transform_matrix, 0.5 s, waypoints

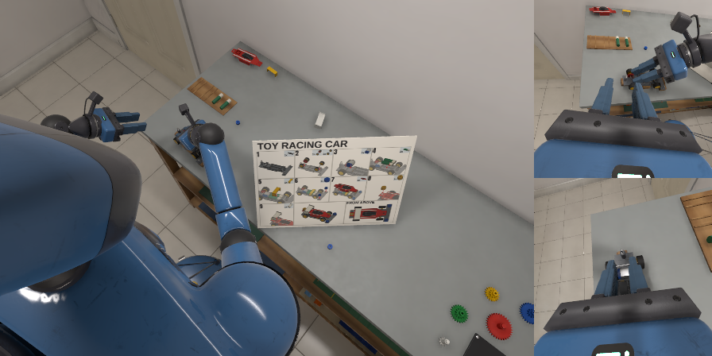R 477 299 47, 16 71 -68, 98 -21 0, 23. L 404 388 150, 75 -34 -57, -42 -91 -1, 35. Base. Camera 75 -259 1002, 37 22 -90, 48 -88 -2
right matrix: 0.145 0.977 0.158 0.477 0.668 -0.215 0.712 0.299 0.730 0.002 -0.684 0.047; gripper: 0.023
left matrix: 0.514 -0.422 0.747 0.404 -0.245 -0.906 -0.344 0.388 0.822 -0.006 -0.569 0.150; gripper: 0.035
base: 0.000 0.000 0.000

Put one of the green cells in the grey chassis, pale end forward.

right matrix: 0.145 0.977 0.159 0.476 0.668 -0.215 0.713 0.299 0.730 0.003 -0.683 0.059; gripper: 0.038
